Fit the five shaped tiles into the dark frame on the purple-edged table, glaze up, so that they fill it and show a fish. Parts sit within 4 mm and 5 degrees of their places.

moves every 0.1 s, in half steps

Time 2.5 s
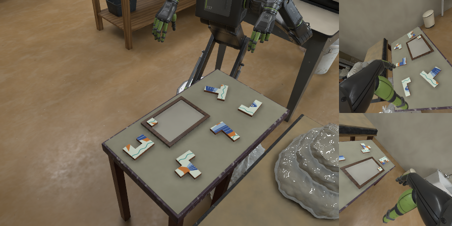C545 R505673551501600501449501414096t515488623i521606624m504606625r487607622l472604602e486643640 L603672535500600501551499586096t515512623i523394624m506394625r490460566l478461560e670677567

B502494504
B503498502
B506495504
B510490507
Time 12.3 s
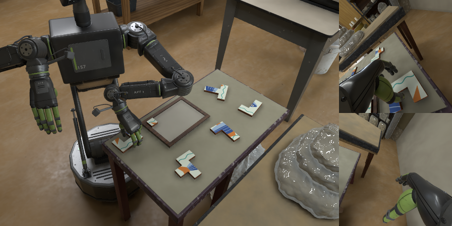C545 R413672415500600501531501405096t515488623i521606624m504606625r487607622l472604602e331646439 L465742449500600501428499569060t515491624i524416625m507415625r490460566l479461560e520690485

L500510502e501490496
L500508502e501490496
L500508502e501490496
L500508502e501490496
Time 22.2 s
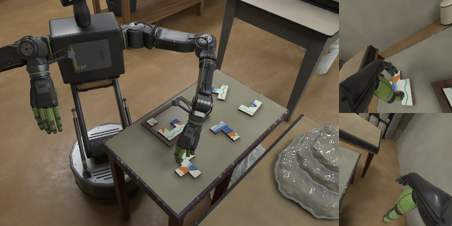C545 R413672416500600501531501405096t515488623i521606624m504606625r487607622l472604602e331646439 L522734425501600501553499585055t515488625i524419626m506419625r490460566l478461559e545667518

L505510450500554502500e471542421
L506510456500546502500e464530424
L502518470500534502500
L501524480498522500500
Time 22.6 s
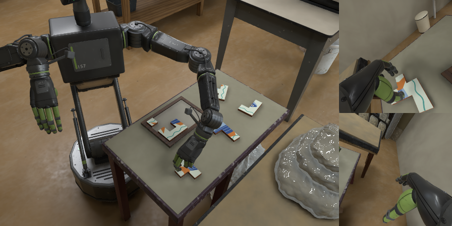C545 R413672415500600501531501405096t515488623i521606624m504606625r487607622l472604602e331645439 L523738416499600501576501565055t515488625i524419626m506419625r490460566l478461559e538674503

L501518492498512498500
L500502498
L500498502500500500500
hold
hold
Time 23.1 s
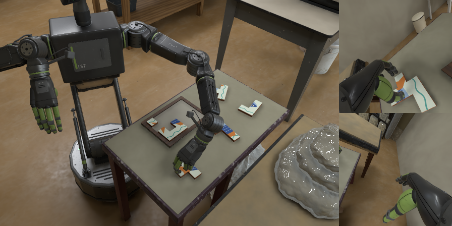C545 R413672416500600501531501405096t515488623i521606624m504606625r487607622l472604602e331645439 L523740415499600500578501563055t515488625i524419626m506419625r490460566l478461559e536676500

hold
hold
L500496502
L502496502
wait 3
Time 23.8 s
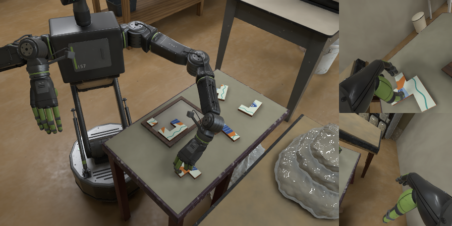C545 R413672416500600501531501405096t515488623i521606624m504606625r487607622l472604602e331645439 L523740415499600500578501563055t515488625i524419626m506419625r490460566l478461559e536676500

L497500504t500512500i500488500m500488500
L495502505t500519500i500481500m500480500
L495506505500498498500
L497510504
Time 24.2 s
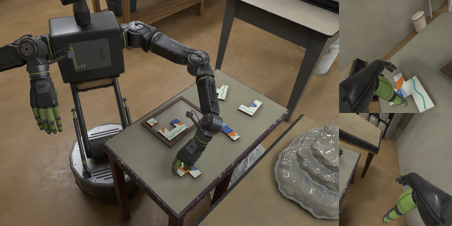C545 R413672416500600501531501405096t515488623i521606624m504606625r487607622l472604602e331645439 L523741416500600500577500563092t515507625i524400626m506400625r490460566l478461559e537676501

L498516502
L498520502
L498518502
L498514502
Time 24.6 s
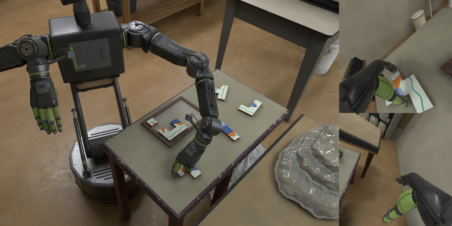C545 R413672415500600501531501405096t515488623i521606624m504606625r487607622l472604602e331645439 L523745416500600501577500563093t515507624i524400626m506399625r490460566l478461559e536678500

L498510502
L500506502
hold
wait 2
Lt500496500i500504500m500505500
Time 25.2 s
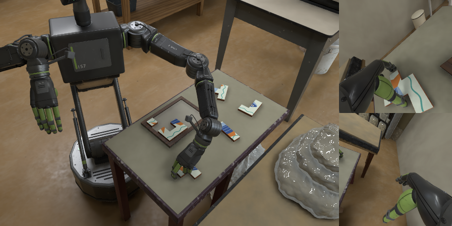C545 R413672416500600501531501405096t515488623i521606624m504606625r487607622l472604602e331645439 L523747416500600500577500563093t515507624i524400626m506399625r490460566l478461559e536679500

hold
Lt500496500i500503500m500505500
Lt500497500i500503500m500505500
Lt500496500i500504500m500505500
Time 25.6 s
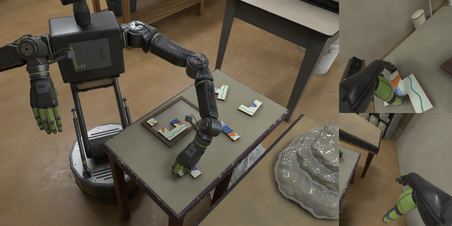C545 R413672416500600501531501405096t515488623i521606624m504606625r487607622l472604602e331645439 L523747416500600500577500563083t515502625i523404626m506405625r490460566l478461559e536679500

Lm500505500
Lt500502500i500503500m500505500
Li500503500m500505500
Li500503500m500499500
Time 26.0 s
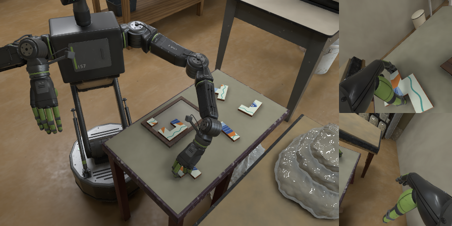C545 R413672416500600501531501405096t515488623i521606624m504606625r487607622l472604602e331645439 L523747416500600500577500563078t515503625i523409626m506411625r490460566l478461559e536679500

Li500503500m500498500
Lt500501500i500503500
Li500504500
Lt500490501m500505499r500500499l501500499
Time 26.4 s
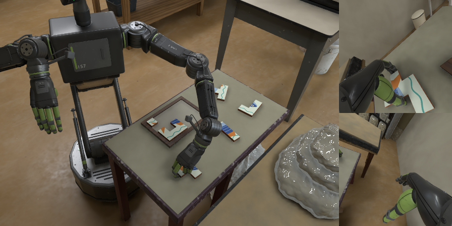C545 R413672416500600501531501405096t515488623i521606624m504606625r487607622l472604602e331645439 L523747416500600500577500563079t515504625i523412626m506409625r490460566l478461559e536679500

Lt501477501i500509500m500511499r500500497l501500498
Lt501467500i499514500m500515498l501500497
Li499515499r500500497
Lt501469499i499517499m500515498r500500497l500500498
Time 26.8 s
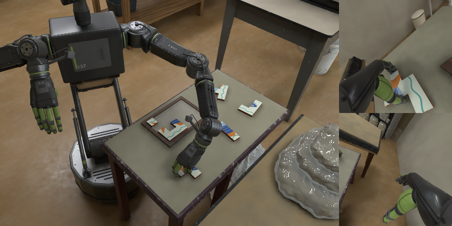C545 R413672416500600501531501405096t515488623i521606624m504606625r487607622l472604602e331645439 L523747416500600500577500564073t515500625i524412626m506412625r490460562l479461556e536679500

Lr500500497l500500498
L498490502r500500497l500499498
L498474502
L497460506r500499497l500499498
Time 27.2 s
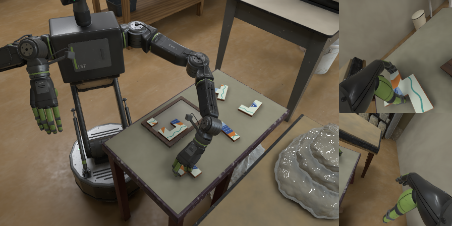C545 R413672415500600501531501405096t515488623i521606624m504606625r487607622l472604602e331645439 L523744416500600500577500564073t515500625i524413626m507412625r490460559l479460554e536679501

L491452519
L485456536500498500500
L476468555500498502500t502469499r499499499l500499498e530474557
L470480570500498502500e531478567
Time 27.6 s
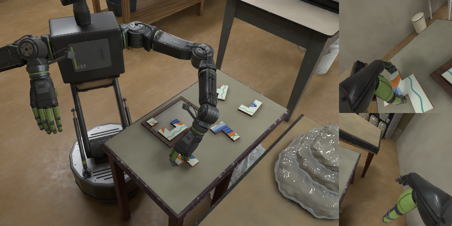C545 R413672416500600501531501405096t515488623i521606624m504606625r487607622l472604602e331645439 L519736425499600500577501564072t515500625i524413626m507412625r490459557l478458552e541673509

L466490582500496502500e529484577
L463492586r500499499e525490580
L461496589500496502500e521492582
L461496589499496504500e515494579
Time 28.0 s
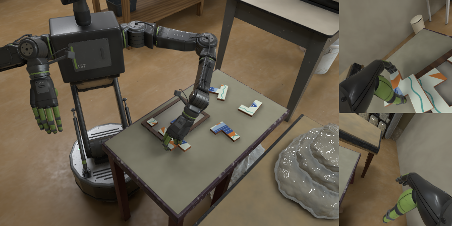C545 R413672416500600501531501405096t515488623i521606624m504606625r487607622l472604602e331645439 L511736443498600499574502567072t515500625i524413626m507412625r490458556l478458551e547671527

L461498589e510496574
L461498589502498502500e506496574
L461500589502496502500e501496575
L463502586500496502500
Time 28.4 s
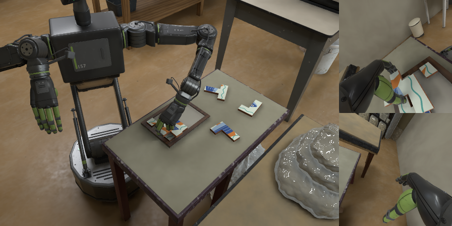C545 R413672416500600501531501405096t515488623i521606624m504606625r487607622l472604602e331645439 L503736463496600499573503569072t515500625i524413626m507412625r490458556l478458551e549670544

L467504574500498502500
L473506559502498502500
L482510542502498502500
L488510529
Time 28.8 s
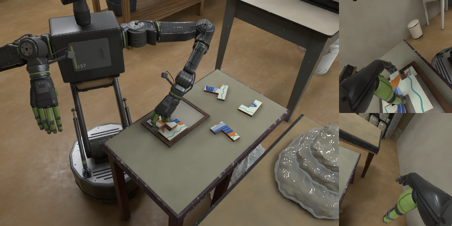C545 R413672416500600501531501405096t515488623i521606624m504606625r487607622l472604602e331645439 L498738474495600499571504570072t515500625i524413626m507412625r490458556l478458551e547670556

L492504513t503470499r500499500
hold
hold
hold
L498498500
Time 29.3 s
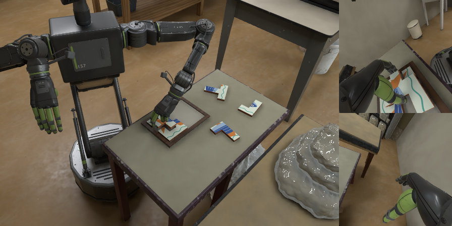C545 R413672416500600501531501405096t515488623i521606624m504606625r487607622l472604602e331645439 L498739475495600499572504570073t517500625i524413626m507413625r490457556l478458551e547670557

L496502499
L494504499502502500500
L496506499t500469498m499514498
L498506502
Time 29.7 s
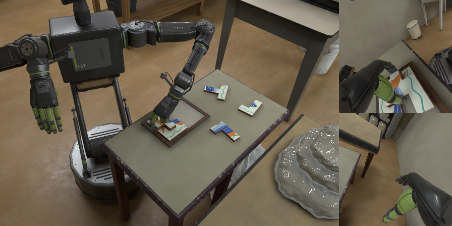C545 R413672416500600501531501405096t515488623i521606624m504606625r487607622l472604602e331645439 L497740475495600500572504569072t516500625i524413626m506413625r490457556l478458551e547670555

L498504502
L498504502
L498506502
L498506502
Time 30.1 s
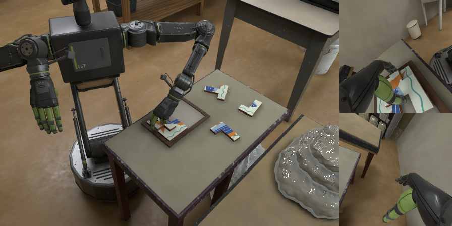C545 R413672416500600501531501405096t515488623i521606624m504606625r487607622l472604602e331645439 L497742475494600500572504569072t516500625i524413626m506413625r490457556l478458551e548670555

L500504500
L500504500
L498502502
L498500502500498500500
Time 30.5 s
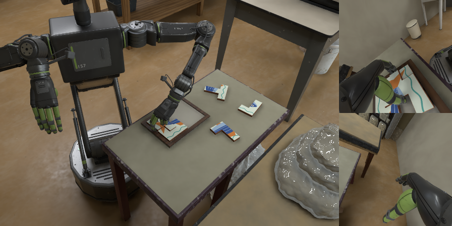C545 R413672416500600501531501405096t515488623i521606624m504606625r487607622l472604602e331645439 L497743475495600500572504569072t516500625i524413626m506413625r490457556l478458551e548671554

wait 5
L498498500
hold
hold
L498498502t500474500i499514500m500512499
Lt500489501i499506500m500505500
Lt500501500i500499500m500499500
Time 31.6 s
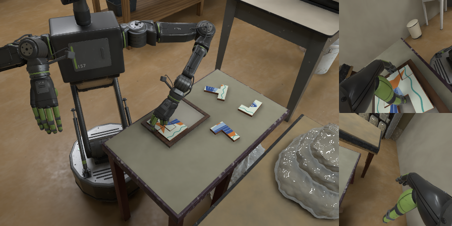C545 R413672416500600501531501405096t515488623i521606624m504606625r487607622l472604602e331645439 L497744475494600500572504570073t515501625i524412626m506412625r490457556l478458551e548671554

Lt500503500i500497500m500497500
Lt500504500i500495500m500495500
Lt500507499i500488500m500487500r500502503l500501503
Lt500505499i500490500m500489500r500503504
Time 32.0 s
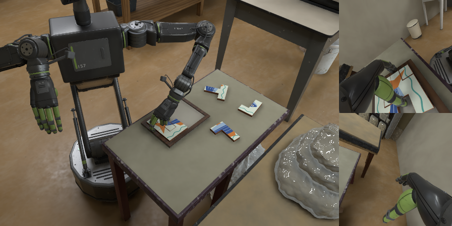C545 R413672416500600501531501405096t515488623i521606624m504606625r487607622l472604602e331645439 L497744475494600500572504570091t515508624i524401626m506402625r490458558l478459552e548671554

Lt500501500m500494500r500502506l501502506
L498496502r500500504l500501503
L498480502r500500502l500500503
L500460502r500500502l500500502
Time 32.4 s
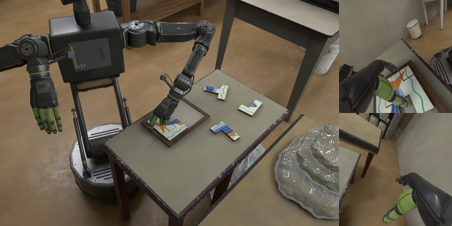C545 R413672416500600501531501405096t515488623i521606624m504606625r487607622l472604602e331645439 L497741475494600500572504570093t515507624i524399626m506399625r490460563l478460557e548671555

L511444506r500500502
L525440510r500500502
L521456509r500500502l501500501
hold
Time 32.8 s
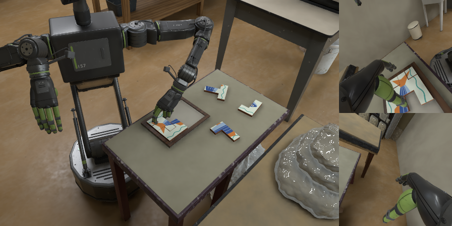C545 R413672416500600501531501405096t515488623i521606624m504606625r487607622l472604602e331645439 L501731476494600500572504570093t515507624i524399626m506399625r490460565l479460559e546669561

L500496500
Ll500501501
hold
hold
B500499503
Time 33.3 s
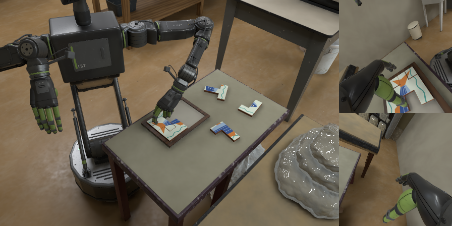C545 R413672416500600501531501405096t515488623i521606624m504606625r487607622l472604602e331645439 L501731476494600500572504570093t515507624i524399626m506399625r490460566l479461560e546669561

B500494515
B499488533
B499482549
B500479557
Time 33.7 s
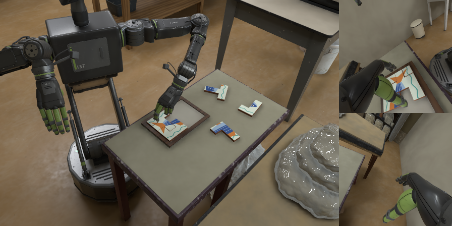C545 R419672415500600501540501408096t515488623i521606624m504606625r487607622l472604602e335645431 L502731483494600499565504576093t515507624i524399626m506399625r490460566l479461560e539669571

B500479556
B499482548
B499488532
B500495514
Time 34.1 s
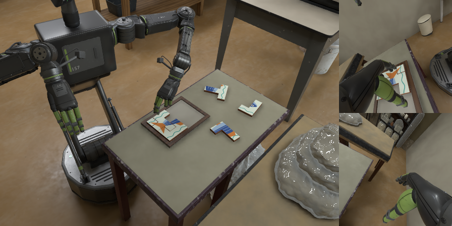C545 R428672414500600501552501415096t515488623i521606624m504606625r487607622l472604602e343645418 L500731493495600499554504584093t515507624i524399626m506399625r490460566l479461560e525669586

hold
hold
hold
hold
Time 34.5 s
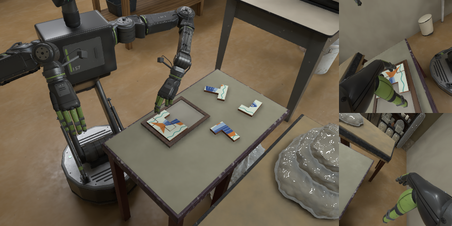C545 R429672414499600501553501415096t515488623i521606624m504606625r487607622l472604602e343645418 L501731494494600498553504584093t515507624i524399626m506399625r490460566l479461560e525669586

hold
L511498510500498500500t500493500i500506500m500507500
L527500520t500488500i500511500m500512500
L548502533500496498500i500510500m500511500
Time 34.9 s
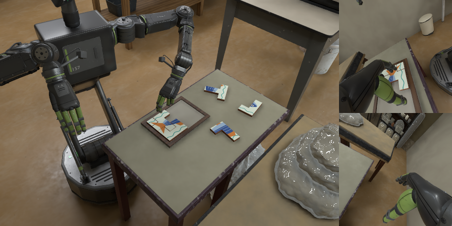C545 R429672414500600501553501415096t515488623i521606624m504606625r487607622l472604602e343645418 L503731495494600498553504585079t515500625i524406626m506406625r490460566l479461560e524669588

L560504545500494498500t500497499i500502499m500505500
L573506553502490498500t500498500i500502500m500502500
L583506558502490498500t500496500i500499500m500502500
L587504559502492498500t500491500i500502500m500504499r500500498l500499498
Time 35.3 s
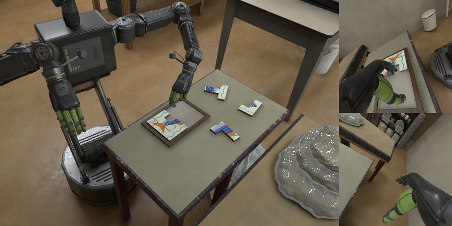C545 R429672414500600501553501415096t515488623i521606624m504606625r487607622l472604602e343645418 L519733506496600499547503588069t515495624i524410626m506412625r490460566l479461560e518668597

L587504559502492498500t500498500i500500499m500501500r499500500l501500500
L585506559500490498500t500502500i500502500m500499500r500500501
L584506561500490498500i500501500r500500501l500500501e490504515
L584506561502492498500e497506508
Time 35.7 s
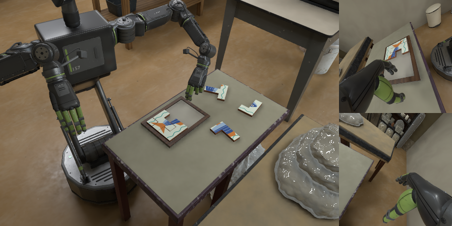C545 R429672414500600501553501415096t515488623i521606624m504606625r487607622l472604602e343645418 L538735519497600499541503591066t515493624i524412625m506412625r490460566l479461560e515667601

L587506559503492496500t500501500e502504500
L585506559503490496500e507502495
L583508556502490498500e510502487
L574508551500492498500e513502482
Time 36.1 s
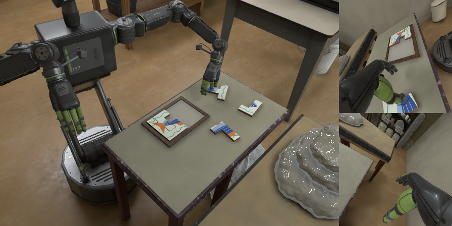C545 R429672414500600501553501415096t515488623i521606624m504606625r487607622l472604602e343645418 L558736532498600499535501594067t515494624i524412625m506412625r490460566l478461560e516668600

L561508543500494498500e513502480
L544508531502496498500e513502482
L530508518502496498500e510502485
L513504510e505500493
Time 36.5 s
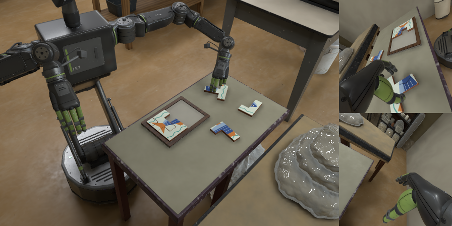C545 R429672414500600501553501415096t515488623i521606624m504606625r487607622l472604602e343645418 L568739539499600500531501595067t515494624i524412625m506412625r490460566l478461560e519668596

Le501500496
L498498500
hold
Lt500495500i500505500m500505500
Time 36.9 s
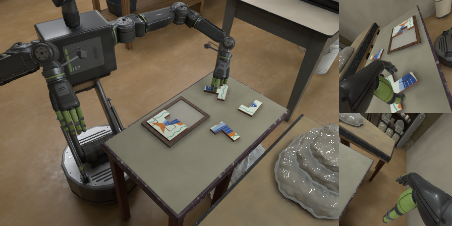C545 R429672414500600501553501415096t515488623i521606624m504606625r487607622l472604602e343645418 L569739539499600500531500595066t515494624i524412625m506412625r490460566l478461560e519668596

L500504498
L503512496498500498500t500495500i500505500m500505500
L501520496t500497500i500502500m500502500
L500524498t500491500i500504500m500504500r500500498l501500498
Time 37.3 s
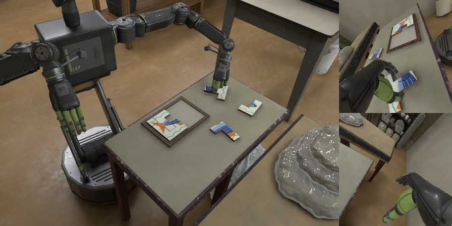C545 R429672414500600501553501415096t515488623i521606624m504606625r487607622l472604602e343645418 L569743539500600499531501595055t515488624i524418625m506418625r490460566l478461560e520669595

L500522500t500498500i500502500m500501500r500500499l501500500
L498516500t500502500i501500500r500500501
L498510500i500499500r500500501l500500501
L498506500i500499500
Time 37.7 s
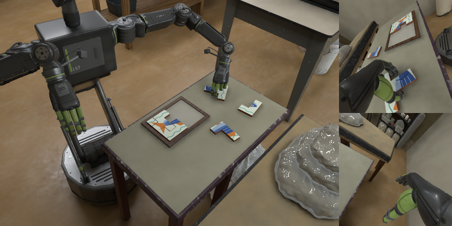C545 R429672414500600501553501415096t515488623i521606624m504606625r487607622l472604602e343645418 L570747539500600499531501595053t515487624i524419625m506419625r490460566l479461560e521669593

hold
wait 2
Lt500495500i500505500m500505500
L498496500
Lt500495500i500505500m500505500
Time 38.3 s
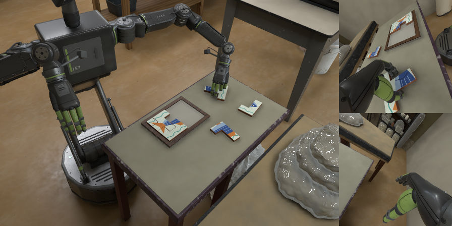C545 R429672414500600501553501415096t515488623i521606624m504606625r487607622l472604602e343645418 L570747539500600499531501595047t515484625i524423625m506423625r490460566l479461560e521669593

Lt500496500i500505500m500505500
Lt500496500i500505500m500505500
Lt500501500i500505500m500505500
Li500505500m500505500
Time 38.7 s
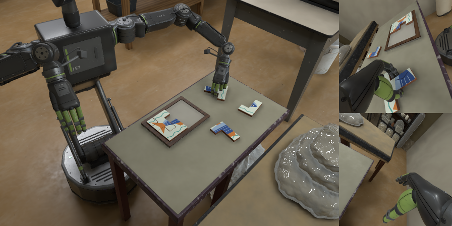C545 R429672414500600501553501415096t515488623i521606624m504606625r487607622l472604602e343645418 L570747539500600499531501595038t515482625i524429625m506429625r490460566l479461560e521669593

Li500505500m500505500
Li500506500m500505500
Lt500498500i500501500m500501500
Lt501487498i499504498m500503498r500500499l500500499
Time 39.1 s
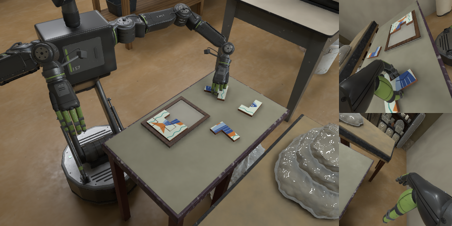C545 R429672414500600501552501415096t515488623i521606624m504606625r487607622l472604602e343645418 L570747538500600499531501595036t515484625i524433626m506433626r490460566l479461560e521669593

Lt501476495i499508497m500508496r500500497l500500497
Lt502471492i498513496m500512495l501500497
Lt502473493r500500497
Lt502473493i498514496m499513495r500500497l501499497
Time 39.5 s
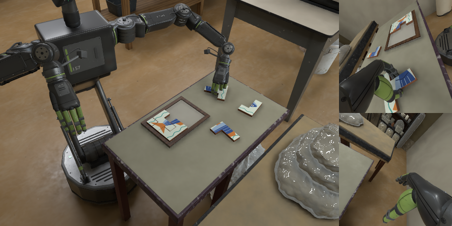C545 R429672414500600501553501415096t515488623i521606624m504606625r487607622l472604602e343645418 L570747539500600499531501595033t515481624i523433625m507433625r490460562l479461557e521669593

hold
Lr500500497l500500498
Lr500499497l500500498
hold
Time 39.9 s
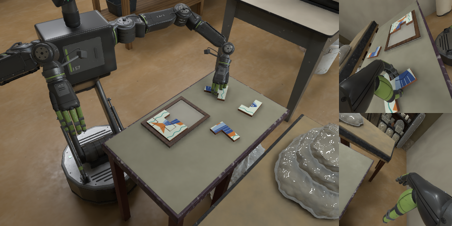C545 R429672414500600501553501415096t515488623i521606624m504606625r487607622l472604602e343645418 L570747539500600499531501595033t515481624i523433625m506433625r490459559l479460553e521669593

L498486500
L498470500r500499498l500499498
L494456499500496500500
L489452494500486500500
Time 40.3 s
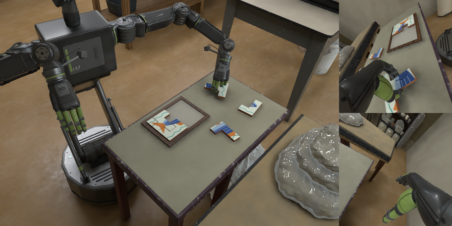C545 R429672414499600501553501415096t515488623i521606624m504606625r487607622l472604602e343645418 L569741538500600500529500596033t515481624i523433625m506433625r490458557l478459551e520668595

L482458485500472500500t502472492r499499499l500499499
L473472478500460500500e468496542
L465484475502450500500e465496544
L462488470502442500500e462490539
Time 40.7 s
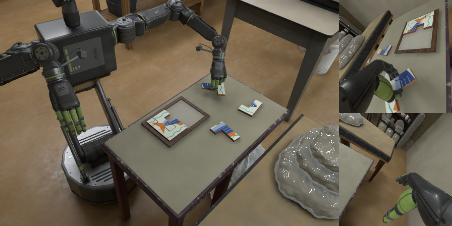C545 R429672414500600501553501415096t515488623i521606624m504606625r487607622l472604602e343645418 L563736534499600501497499600033t515480624i523433625m506433625r490458556l478458551e513667604

L462492468500440500500
L466494471500444500500
L467494473500448500500
L467496473500450500500
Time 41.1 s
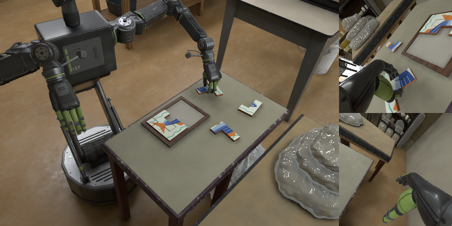C545 R429672414500600501553501415096t515488623i521606624m504606625r487607622l472604602e343645418 L557736528499600501462499592033t515480624i523433625m506433625r490458556l478458551e508663608

L467496473500452500500
L467496473500450500500e502512498
L468496471500446500500e506534499
L466494469500442498500e518532484
